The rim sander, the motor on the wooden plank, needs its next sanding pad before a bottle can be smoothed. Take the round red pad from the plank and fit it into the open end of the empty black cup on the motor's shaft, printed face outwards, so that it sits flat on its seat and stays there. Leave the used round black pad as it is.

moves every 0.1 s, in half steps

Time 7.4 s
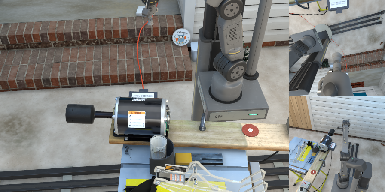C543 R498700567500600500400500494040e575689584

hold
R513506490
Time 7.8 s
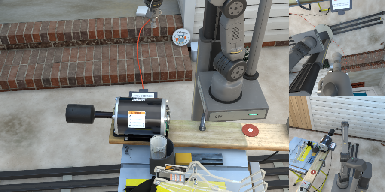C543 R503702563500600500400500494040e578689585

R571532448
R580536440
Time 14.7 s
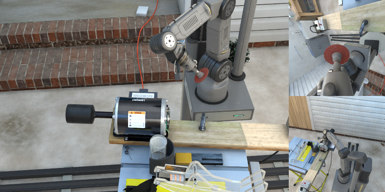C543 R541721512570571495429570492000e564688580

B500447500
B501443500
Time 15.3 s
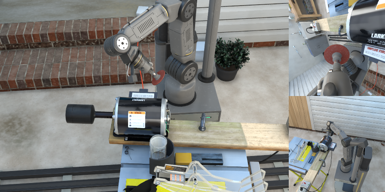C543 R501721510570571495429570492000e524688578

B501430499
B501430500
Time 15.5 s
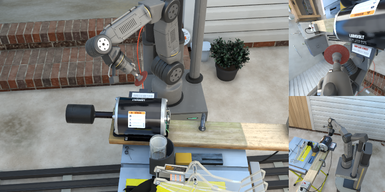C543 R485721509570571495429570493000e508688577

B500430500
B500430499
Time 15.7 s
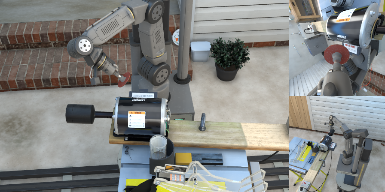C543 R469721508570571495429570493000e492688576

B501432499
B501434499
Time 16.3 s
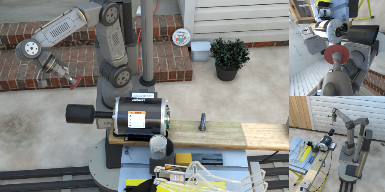C543 R426721505570571495429570493000e450688573

B500454499
B501459500
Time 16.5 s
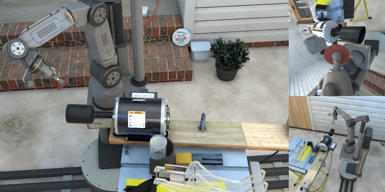C543 R416721505570571494429570493000e439688573

B501466500
B500472500
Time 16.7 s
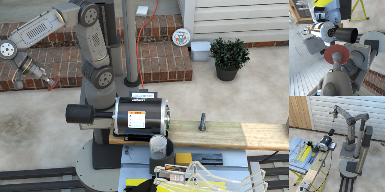C543 R408721504570571495429570493000e431688572

B500478500
B500485500
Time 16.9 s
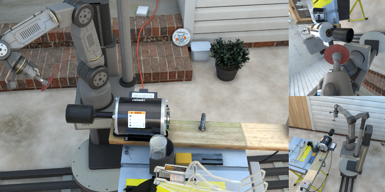C543 R403721504570571495429570493000e426688572

B500492499
hold
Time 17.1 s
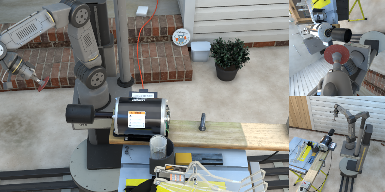C543 R400721504570571494429570493000e424688572

hold
hold
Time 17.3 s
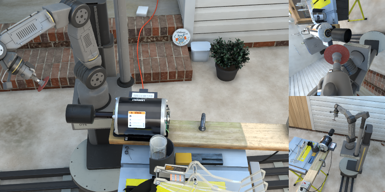C543 R401721504570571494429570493000e424688572

hold
hold
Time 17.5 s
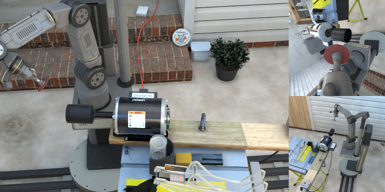C543 R401721504570571494429570493000e424688572

R500516500499500490500
R498534500499500480500
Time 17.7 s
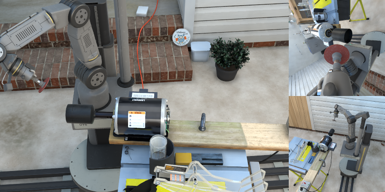C543 R401723504574567494433574493000e424689572

R498548500498500472500
R500558500497500466500
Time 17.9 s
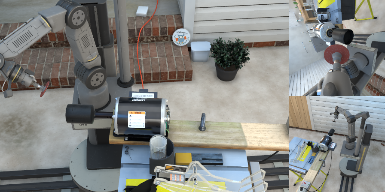C543 R400729504581558494442581492000e421689570

R502562500497500462500
R502562498497498462500
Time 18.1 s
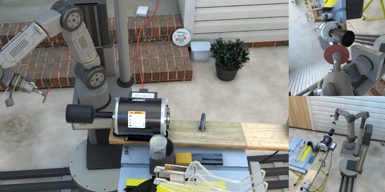C543 R401736504589545493455589491000e418690567

R504562499497498464500
R508562499497500464500
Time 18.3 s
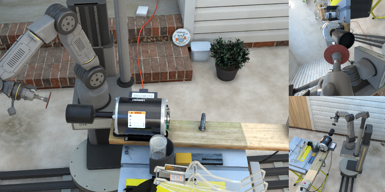C543 R401743504595532493468594489000e413691564

R512562500497500464500
R516558498497500464500
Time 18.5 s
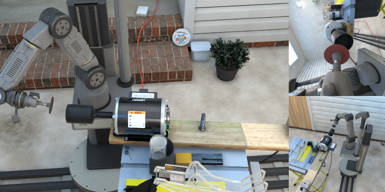C543 R403750504598518493481598488000e408693560

R522550497497500466500
R526542498498500472500
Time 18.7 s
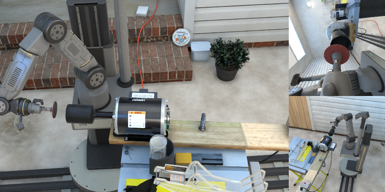C543 R405755504600505493494599487000e403696556

R526530498499500482500
R524518499
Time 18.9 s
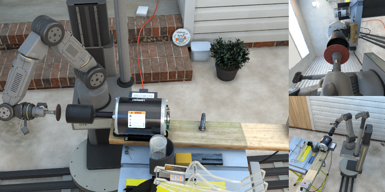C543 R408758503600500493499599487000e400697554

R518508499
R510502499
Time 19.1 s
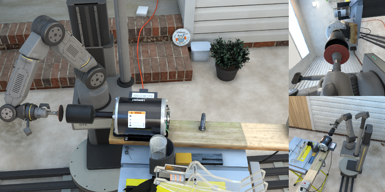C543 R410759503600500493499599487000e401697554

R504500499
hold
hold
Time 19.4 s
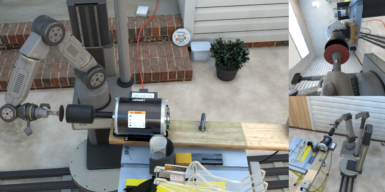C543 R410759503600500493499599487000e401697554

R512500500
R522500499
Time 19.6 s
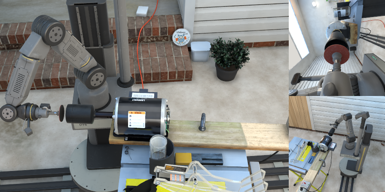C543 R411759503600500493499599487000e402697554

R526500498
R526500498
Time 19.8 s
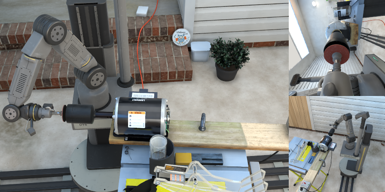C543 R414759503600500493499599487000e403696554

R526500498
R524500499
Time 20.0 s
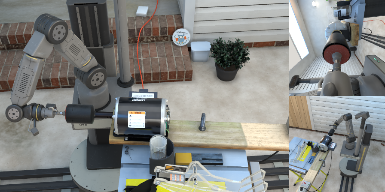C543 R417759503600500493499599487000e404696555

R522500499
R518500498
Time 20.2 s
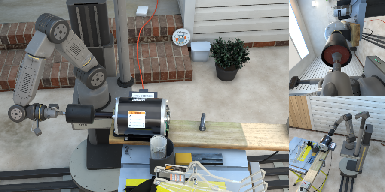C543 R420759503600500493499599487000e405695555

R514500498
R512500498
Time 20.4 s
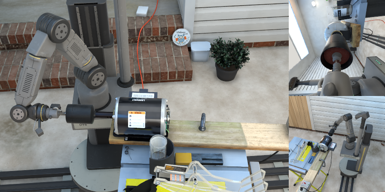C543 R421759502600500493499599487000e406695555

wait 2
R502500500
R500500500
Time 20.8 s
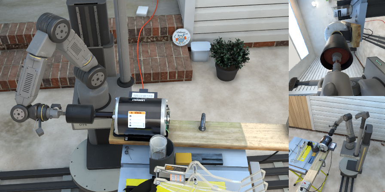C543 R421759502600500493499599487000e406695555

R498500500
R496500501
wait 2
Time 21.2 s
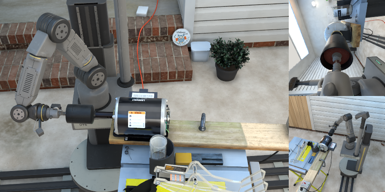C543 R421759502600500493499599487000e406695555

R498500500500500500530
hold
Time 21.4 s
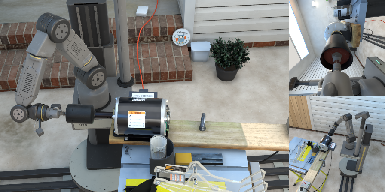C543 R421759502600500493499599487000e406695555

hold
hold
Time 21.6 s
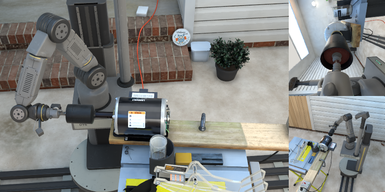C543 R421759502600500493499599487040e406695555

hold
hold
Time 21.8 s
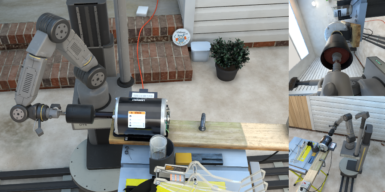C543 R421759502600500493499599487040e406695555

R490500501
R474500502
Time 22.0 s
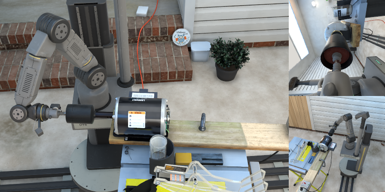C543 R420759503600500493499599487040e405695555

R448500503
R422500505
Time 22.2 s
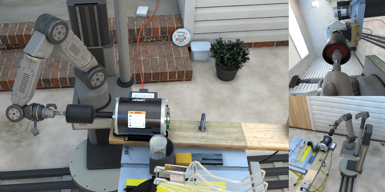C543 R415759503600500493499599487040e403696554

R408500507
R408500507e446524502
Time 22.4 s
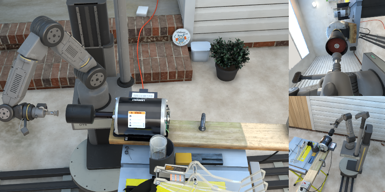C543 R405759504600500493499599487040e399698553

R424500507e442524516
R444500506e452518521
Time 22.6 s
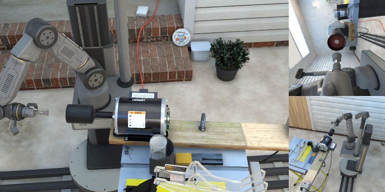C543 R396759504600500493499599487040e392701555

R468500502e470512514
hold
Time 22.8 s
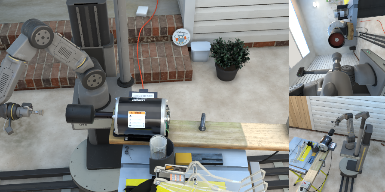C543 R392759505600500493499599487040e388702556

hold
hold
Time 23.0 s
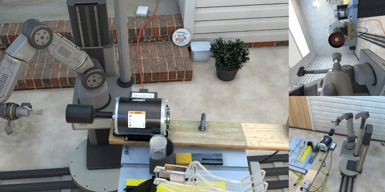C543 R392759505600500493499599487040e388702557

hold
hold
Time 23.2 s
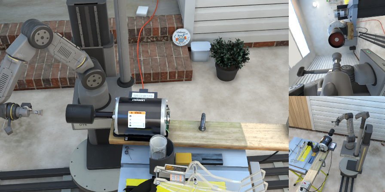C543 R392759505600500493499599487040e388702557

hold
hold
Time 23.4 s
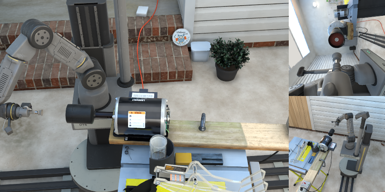C543 R392759505600500493499599487040e388702557

hold
hold
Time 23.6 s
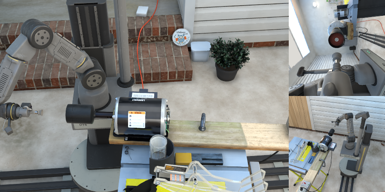C543 R392759505600500493499599487040e388702557

hold
hold
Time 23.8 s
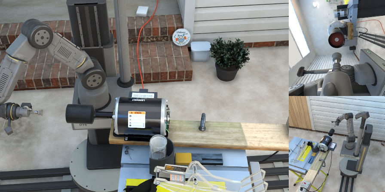C543 R392759505600500493499599487040e388702557

done
